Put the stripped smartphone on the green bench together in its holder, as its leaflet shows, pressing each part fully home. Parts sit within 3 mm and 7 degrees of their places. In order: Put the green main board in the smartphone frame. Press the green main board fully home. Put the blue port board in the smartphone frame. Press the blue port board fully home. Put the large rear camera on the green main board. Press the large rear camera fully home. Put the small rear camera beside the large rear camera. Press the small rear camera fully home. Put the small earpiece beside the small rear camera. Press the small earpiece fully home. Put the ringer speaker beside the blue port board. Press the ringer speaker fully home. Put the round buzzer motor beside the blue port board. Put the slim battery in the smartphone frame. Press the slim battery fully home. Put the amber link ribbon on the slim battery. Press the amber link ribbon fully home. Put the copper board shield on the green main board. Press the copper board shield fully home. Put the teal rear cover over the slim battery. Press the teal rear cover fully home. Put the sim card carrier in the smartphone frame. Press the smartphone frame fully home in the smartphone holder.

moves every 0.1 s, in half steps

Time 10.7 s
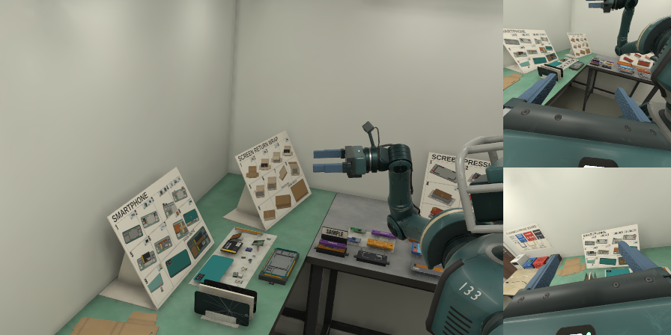C520 R547615582401513511512504599110e623671610 L555666461501510599599510498110e606710384

hold
B502498498
B508493492
B517486485
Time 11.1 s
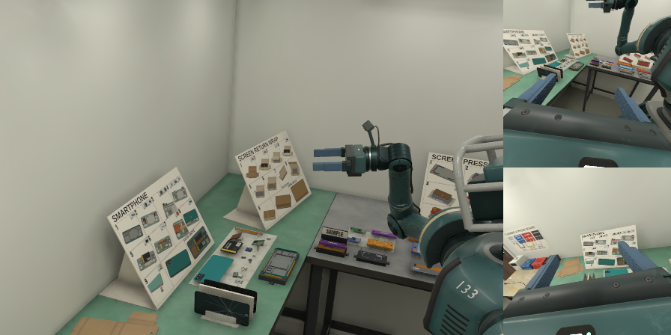C520 R547614585402513513514504599110e623671612 L553666464502510599599510497110e604710386

B525479478
B531473472
B535469467
B538466464
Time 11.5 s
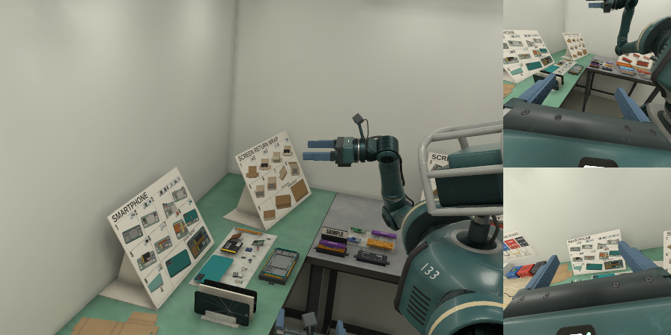C520 R543615607403513522522504597110e622671625 L539666485511510599599510488110e585710401

B539465463
B539466464
B537468466
B533471469
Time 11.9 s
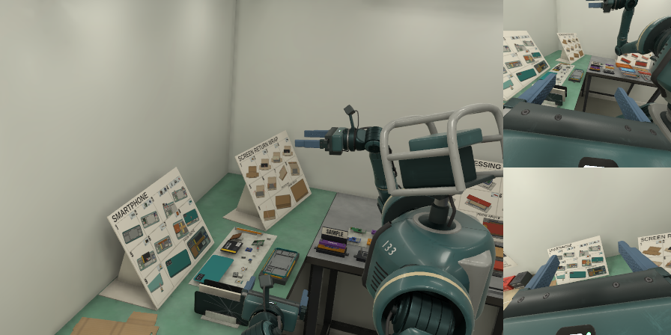C520 R541615633406513532533504594110e622671642 L524666512522510597597510477110e561710424

B527476474
B521482480
B513489487
hold
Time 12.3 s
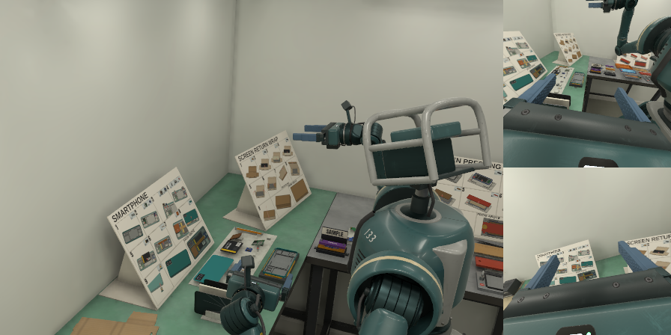C520 R542615646408513537538504593110e624671652 L518666526527510596595510472110e548710438

hold
hold
hold
hold
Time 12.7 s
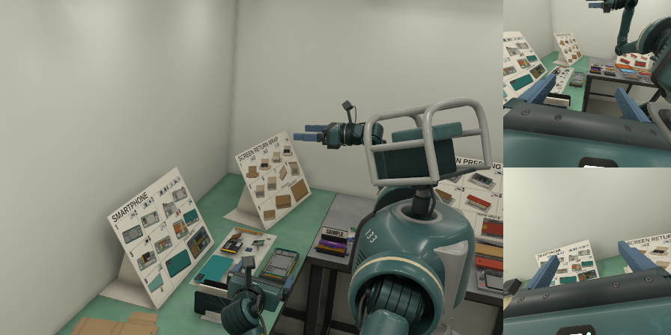C520 R542615645408513537538504593110e624671652 L519666525527510596596510472110e548710438

hold
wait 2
R498496501499500503500
R496486505496502509500
R492478510495504515500
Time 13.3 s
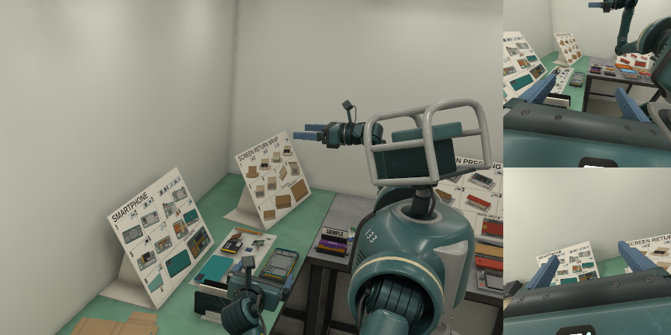C520 R542614645408512537538505592110e624671652 L519666525527510596596510472110e548710438

R489470513494504520500
R488460514493504527500e497502499
R489452516492504533500e497500499
R489444516491504538500e496502500
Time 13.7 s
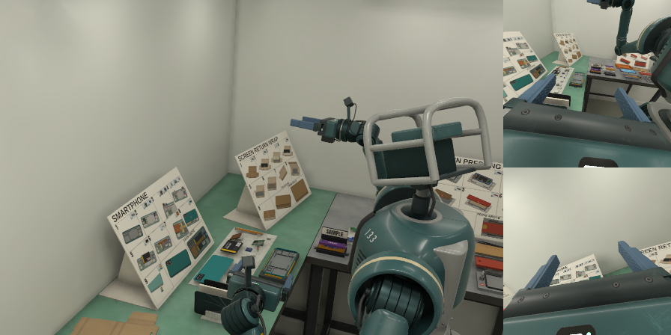C520 R540607648408497539539517591110e623671652 L519666525527510596596510472110e548710438

R489438516491502543500e493502500
R491434512493498546500e493504500
R495430508497494549500e490506499
R497428499501492551500e490504499
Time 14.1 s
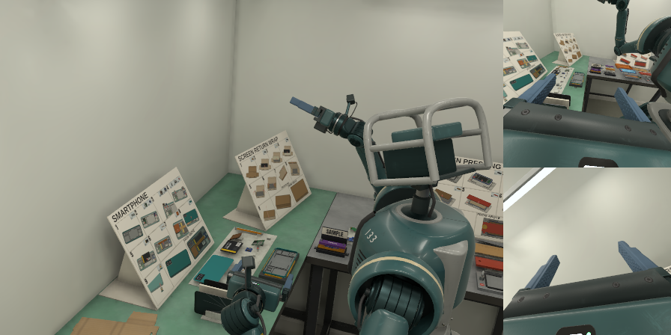C520 R538591651415466540528535590110e621671652 L519666525527510596596510472110e548710438

R498430489504486549500e488504500
R499436475509480549500e488504500
R498444462514474546500e490504499
R493456446520470537500e488504500
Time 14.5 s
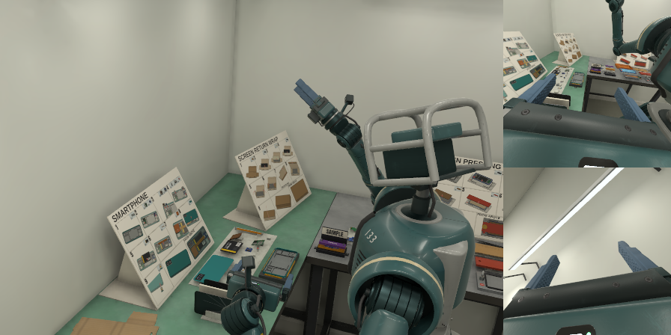C520 R537577646427436525502535594110e619671652 L519666525527510596596510472110e548710438

R487474433527464528500e485504498
R479494419530460519500e488504500
R470518408535458507500e488502500
R460542403538456493500e488502500
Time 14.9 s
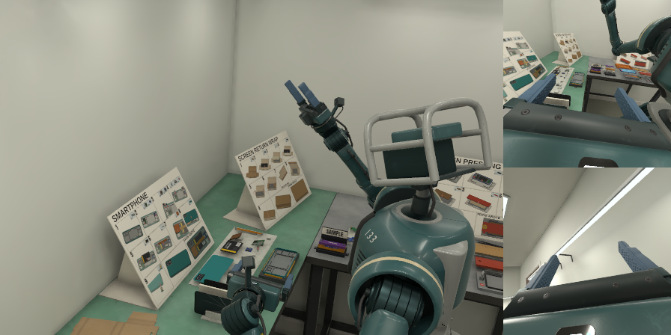C520 R532575630435425489471512595110e616672652 L519666525527510596596510472110e548710438

R451568404540456481500e487502498
R442596409541460468500e488500500
R437624419539464453500e488500500
R435644436537470442500e488500500
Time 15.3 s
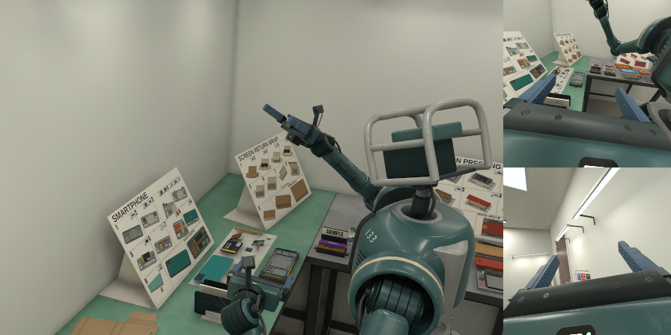C520 R520595610429450450444496583110e613672652 L519666525527510596596510472110e548710438

R438662456537480433500e489496502
R446674477533490428500e491496501
R453682500530500423500e491496501
R467680523529510421500e488496500
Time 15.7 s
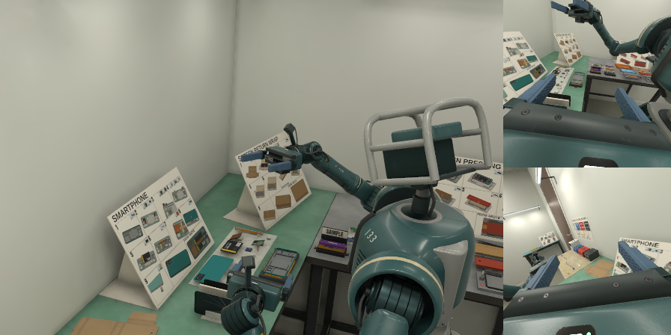C520 R508632605422504437438510578110e611672652 L519666525527510596596510472110e548710438

R480672540528518422500e489496502
R492660556525526426500e489494502
R505646570526532431500e491496501
R516630577524538436500e491494501
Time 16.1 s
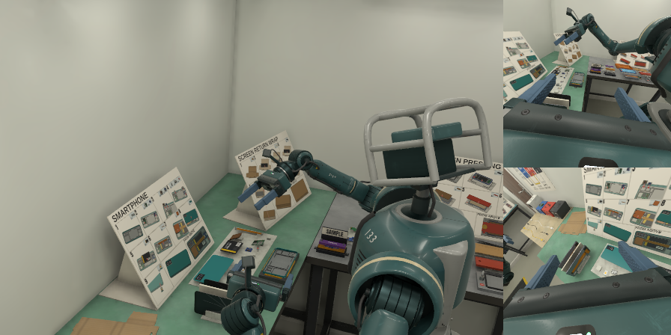C520 R505668617430557457463523590110e609672652 L519666525527510596596510472110e548710438

R524610577522540444500e490498499
R528590577522540451500e490500499
R532574572521538457500e488496500
R532558565518536464500e491498501
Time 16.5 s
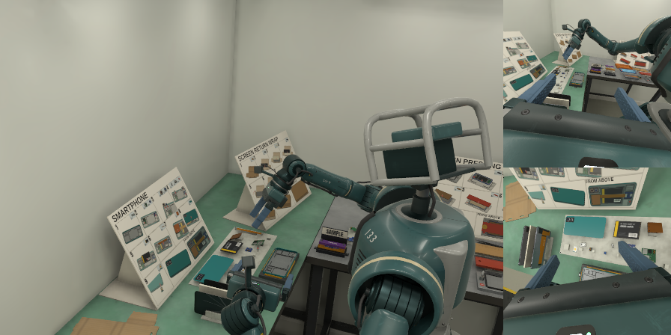C520 R512688633449585487500516599110e608672652 L519666525527510596596510472110e548710438

R530542557517534471500e493500500
R528532546516528476500e495500499
R522522536513522483500e497500499
R516516526509516488500e498500501
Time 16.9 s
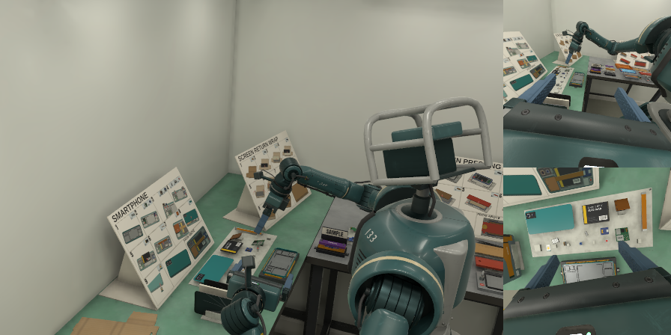C520 R517695643463593504522504598110e606671652 L519666525527510596596510472110e548710438

R509508515506510494500e498500501
R504502507
hold
hold
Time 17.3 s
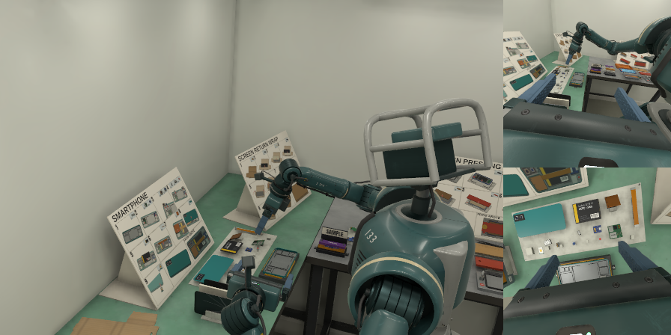C520 R519697646467594510528500596110e606671652 L519666525527510596596510472110e548710438

hold
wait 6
R498486508498500497500
R496476521499500494460
R493480546497502490460
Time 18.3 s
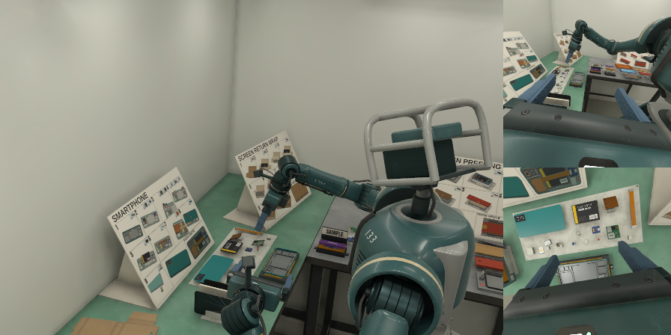C520 R519694648469595509528500596110e604671652 L519666525527510596596510472110e548710438

R491494569495504484460
R489516577494504483460
R489540570495504484460
R493564554497502488463
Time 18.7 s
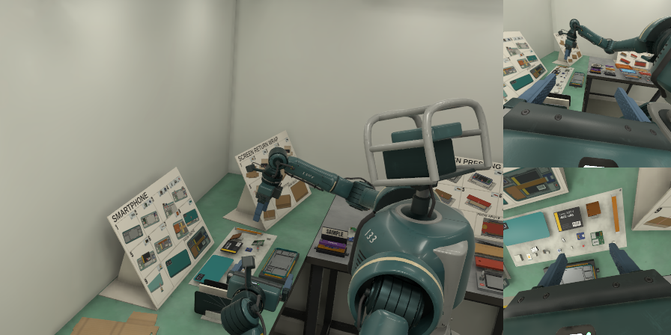C520 R517696661479598505531501595079e597669651 L519666525527510596596510472110e548710438

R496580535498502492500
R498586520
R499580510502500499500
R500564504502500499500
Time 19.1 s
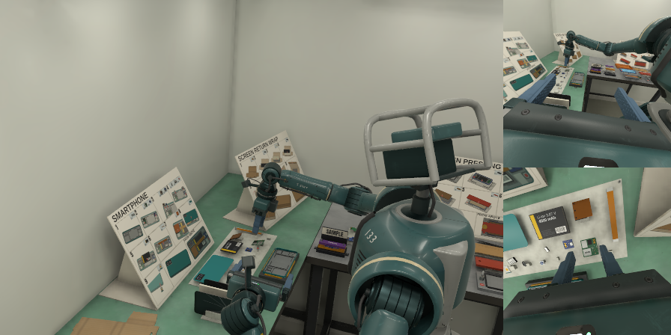C520 R516715668485599504532501595046e596674650 L519666525527510596596510472110e548710438

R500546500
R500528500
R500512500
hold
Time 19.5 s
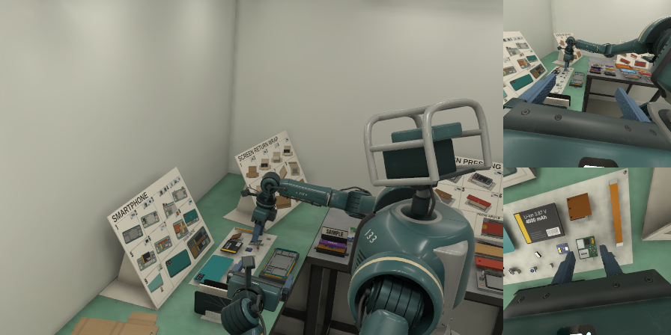C520 R516721669485599504532501595046e597676649 L519666525527510596596510472110e548710438

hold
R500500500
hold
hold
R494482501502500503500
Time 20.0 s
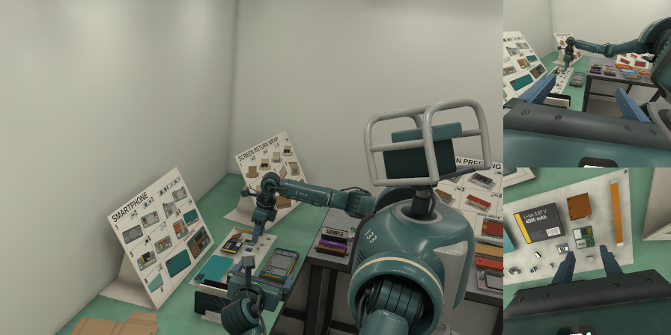C520 R516722669485599504532501595046e597676649 L519666525527510596596510472110e548710438

R486464504503502510496
R474470507506504517500
R466492509509504523500
R470516509509504518500
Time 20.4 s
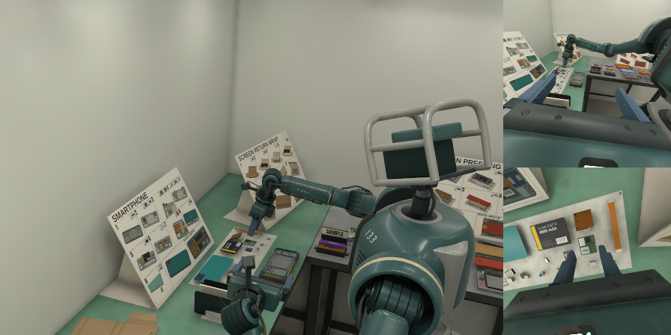C520 R511717670474596509534500594042e598675649 L519666525527510596596510472110e548710438

R482528504505502511500
R491522501
R498512501501500502500
hold
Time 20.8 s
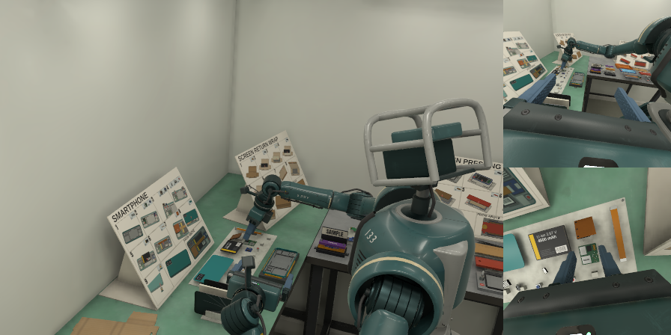C520 R508721671469594512535500594042e598677648 L519666525527510596596510472110e548710438

R500502500
hold
hold
hold
R500512500
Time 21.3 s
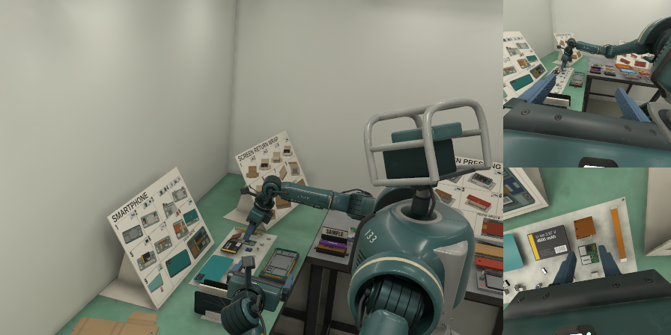C520 R509721671469594512535500594042e598677648 L519666525527510596596510472110e548710438

R500522500
R502524499
R502520499
R500514500
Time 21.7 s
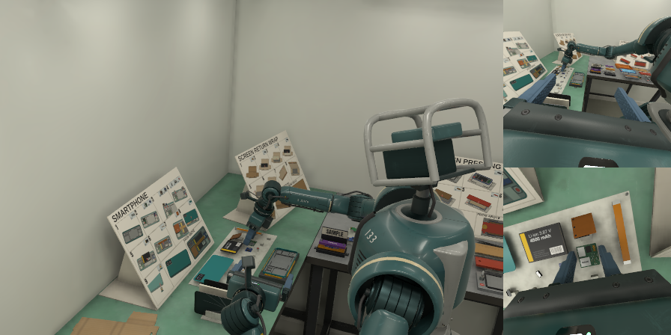C520 R509726671469594512535499594042e599679648 L519666525527510596596510472110e548710438

R498508501
hold
R500502500
R500502500500500500496
hold
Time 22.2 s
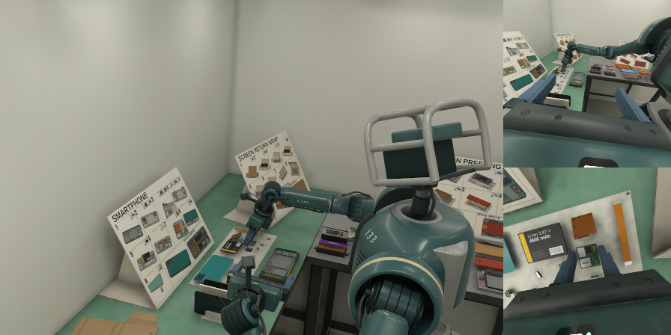C520 R509726671469594512534500594039e599679648 L519666525527510596596510472110e548710438

R500502500500500500496
hold
R500502500500500500496
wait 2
R502480499
R505456492
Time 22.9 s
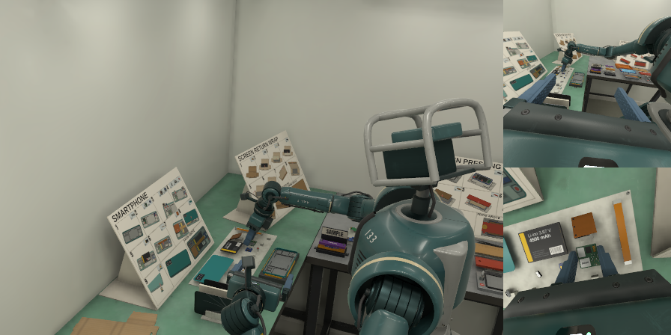C520 R509725670469594512534500594037e599679648 L519666525527510596596510472110e548710438

R514442466498500501500e519490507
R528448438
R537462419496500500500
R543476408494498501500
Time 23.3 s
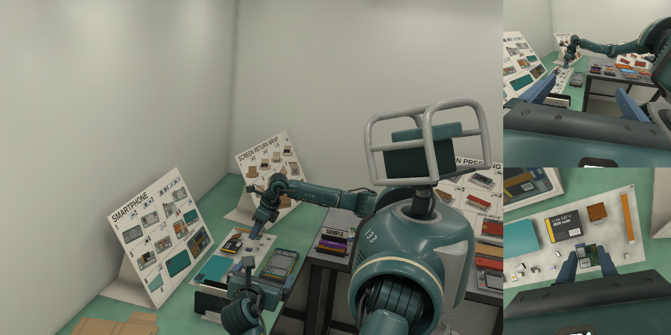C520 R514714659468594511534501594037e605676650 L519666525527510596596510472110e548710438

R544490403494498501500
R543498401494498501500
R545502400
R544504403496500500500
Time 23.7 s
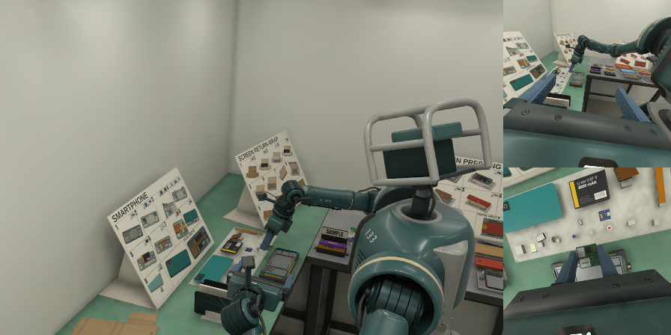C520 R523713637466594508533504594037e613675651 L519666525527510596596510472110e548710438

R542508407494498501500
R540514415494498501500
R530520437
R517522462497500499500
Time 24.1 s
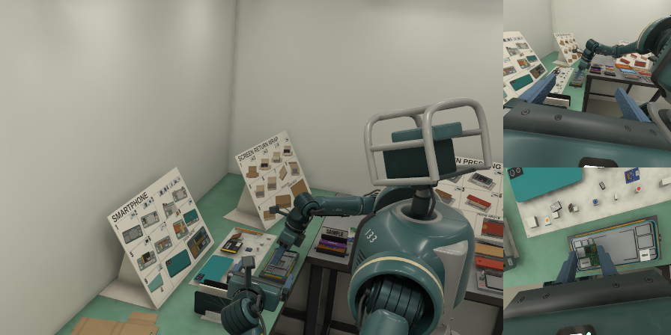C520 R531716620465594505532507594037e616677650 L519666525527510596596510472110e548710438

R507518481
R503510493
hold
R498502501
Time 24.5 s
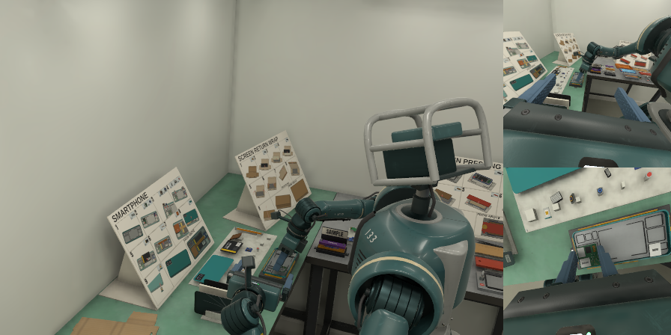C520 R532718618466594504532508594037e616678650 L519666525527510596596510472110e548710438

hold
hold
hold
R500504500500498500500
R500510500
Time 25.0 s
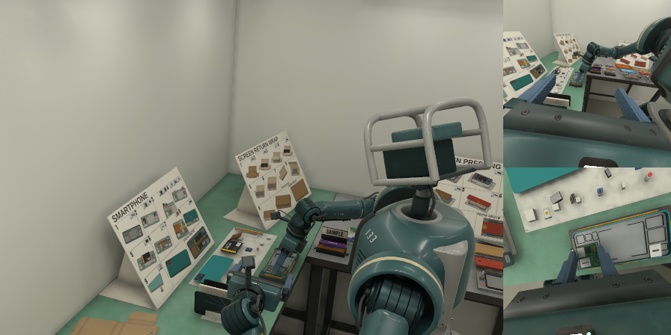C520 R532719618466594504532508594037e616679649 L519666525527510596596510472110e548710438

R501512502
R500510500
R500508500
R500506500
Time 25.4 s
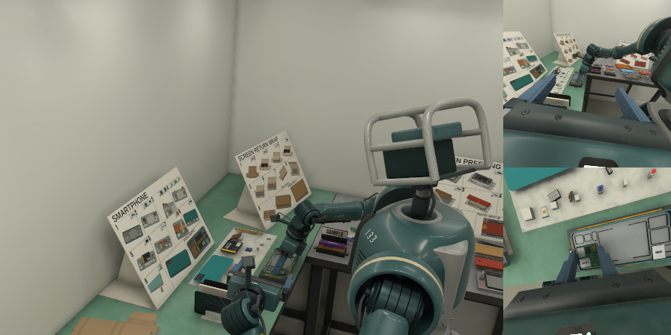C520 R532721618466594504531508595037e617679649 L519666525527510596596510472110e548710438

hold
R500500500500500500510
R500500500500500500505
hold
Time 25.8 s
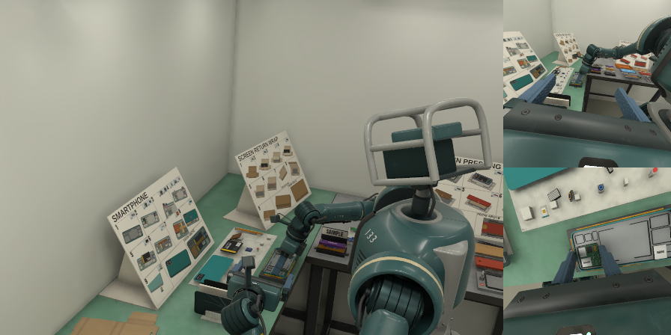C520 R532721618466594503531508595044e617679649 L519666525527510596596510472110e548710438

hold
hold
R500496500
R500492500
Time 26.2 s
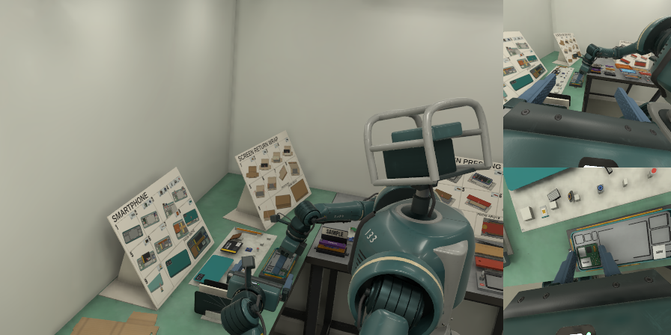C520 R532721618466594504531508595042e617679649 L519666525527510596596510472110e548710438

hold
hold
hold
R498500501506500491500
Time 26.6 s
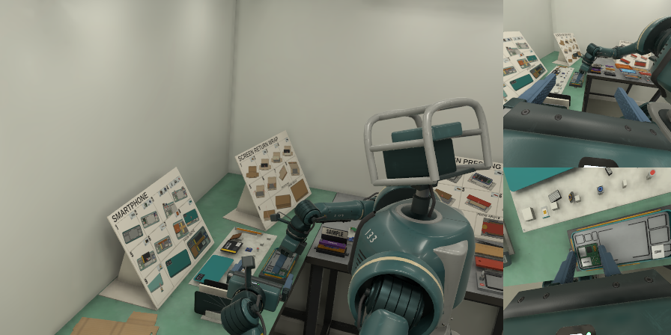C520 R532720618466594504532507595042e617679649 L519666525527510596596510472110e548710438

R498502501514500484473
R497500502513500490500
R498500501
hold
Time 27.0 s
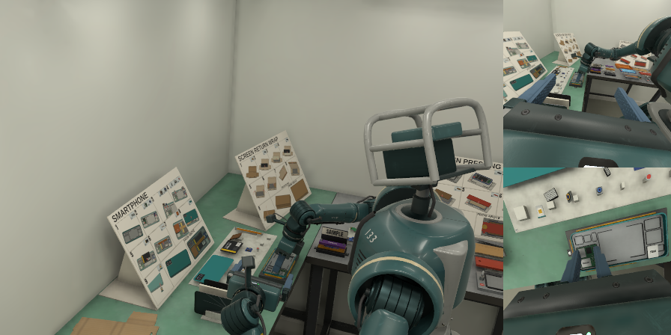C520 R531721618472596510532499595020e611682648 L519666525527510596596510472110e548710438

hold
hold
hold
R502504499
R500510500
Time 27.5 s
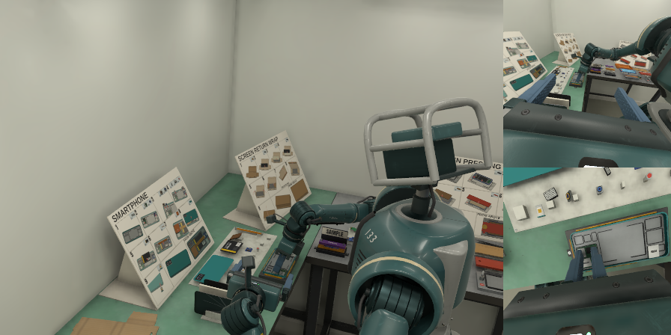C520 R531721618472596510532499595015e611682648 L519666525527510596596510472110e548710438

R500514500
R498516501
R498522501
R498526501
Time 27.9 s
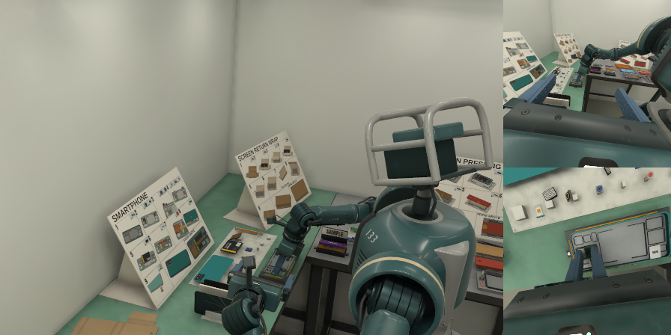C520 R531722618471595511532499595015e611682648 L519666525527510596595510472110e548710438

R498530501
hold
R497530502
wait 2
R498510501
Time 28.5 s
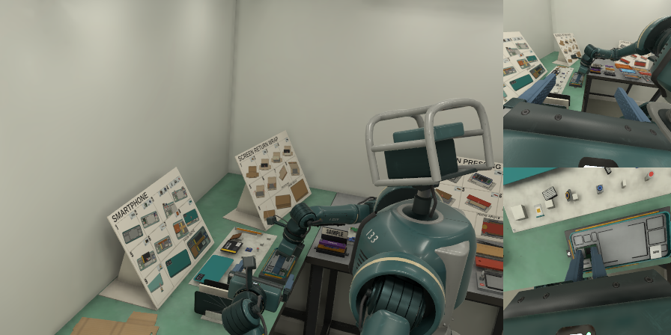C520 R531722618471595511532499595015e611682648 L519666525527510596595510472110e548710438

R498490504
R487470522
R475454543501500502518
R465464561
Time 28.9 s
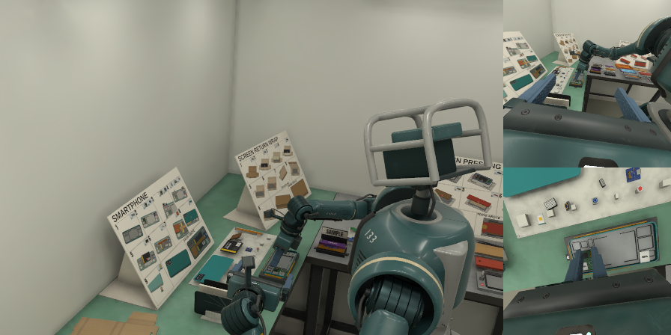C520 R529717623472595511532499595021e610680649 L519666525527510596596510472110e548710438

R455480572499500503500
R452492579
R451496581502500503500
R450502580502500503500
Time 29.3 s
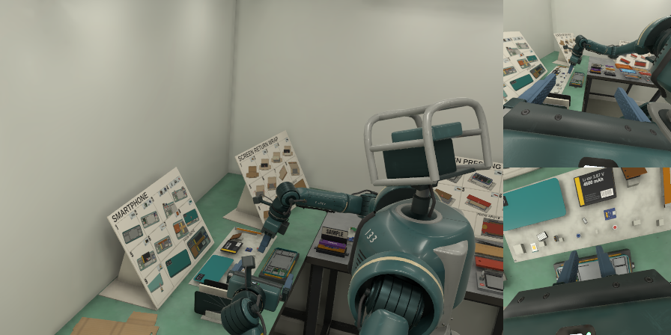C520 R519714640471595510532500595033e606678649 L519666525527510596596510472110e548710438

R452508579502500503500
R457516571502500503500
R462522561
R474528542
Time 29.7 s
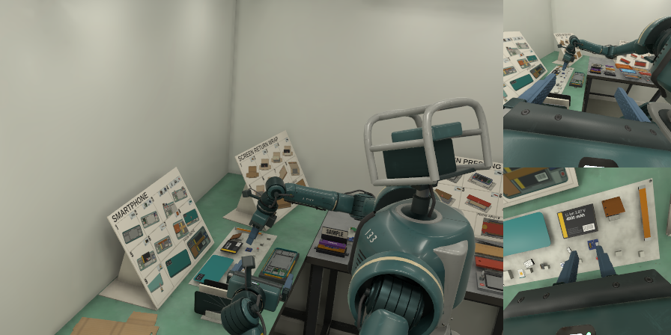C520 R510717655469594511532500595033e600678648 L519666525527510596596510472110e548710438

R486528523501500502500
R495520508
R498512501
hold
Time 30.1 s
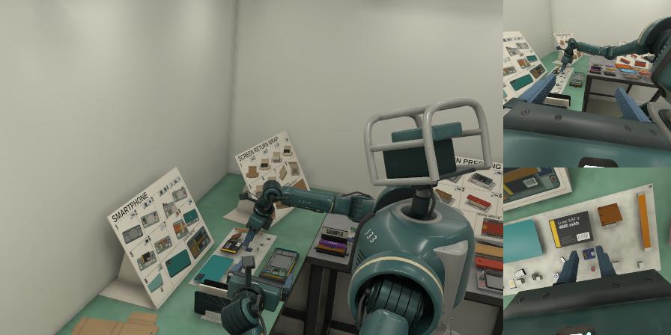C520 R508721658468594511532500595033e599680647 L519666525527510596596510472110e548710438

hold
hold
hold
hold
R500512500
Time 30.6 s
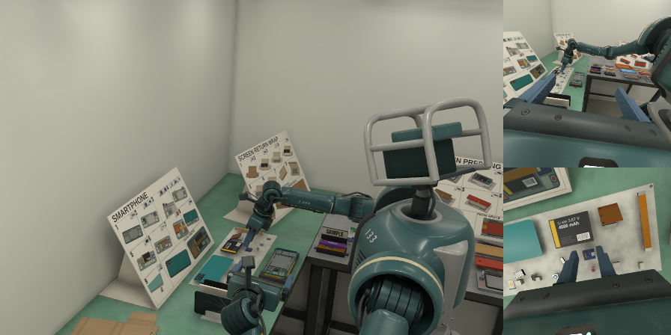C520 R508721658468594511532500595033e599680647 L519666525527510596596510472110e548710438

R500522500
R500526500
R500520500
R502514499
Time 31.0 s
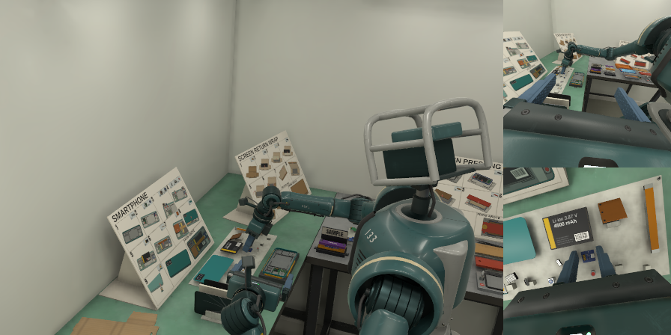C520 R508726658468594511532499595033e599681647 L519666525527510596596510472110e548710438

R500508500
hold
hold
R500502500500500500496
hold
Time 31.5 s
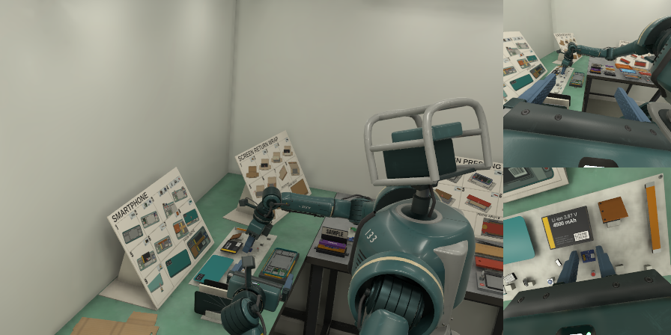C520 R508727658468594511532500595033e600681647 L519666525527510596596510472110e548710438

hold
R498502501500500500496
hold
R500502500500500500496
hold
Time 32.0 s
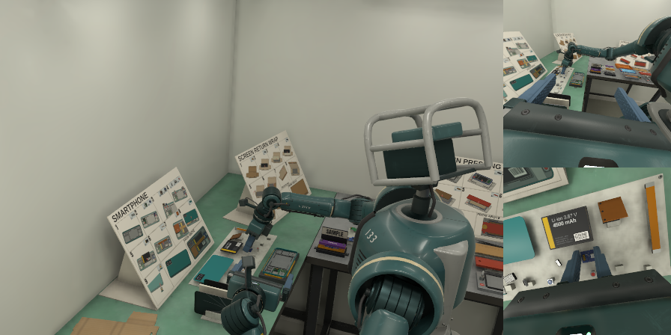C520 R508727658468594511532500595025e600681647 L519666525527510596596510472110e548710438

hold
hold
R500502500500500500496
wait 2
R502480499
R508460498
R530446491502500499500
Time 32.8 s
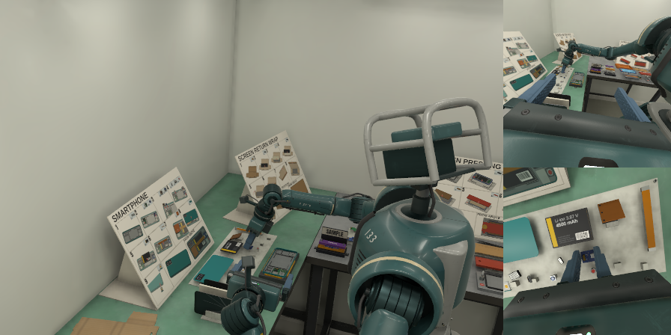C520 R509722658468594511532499595025e600680648 L519666525527510596596510472110e548710438

R557448482503500498500
R580464474506500499500
R593484472508500498500
R593500472507500496500
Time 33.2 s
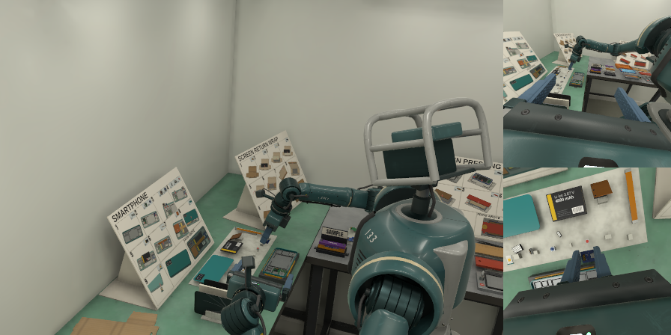C520 R524715653469594516532494595025e615672652 L519666525527510596596510472110e548710438

R584508472505500497500
R562514479
R539518488502500499500
R520516495
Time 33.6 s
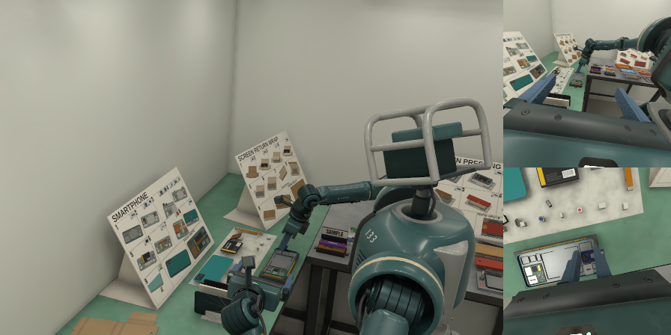C520 R537716648470594519532491594025e627662654 L519666525527510596596510472110e548710438

R506510499
hold
hold
R500500500
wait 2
R499506498
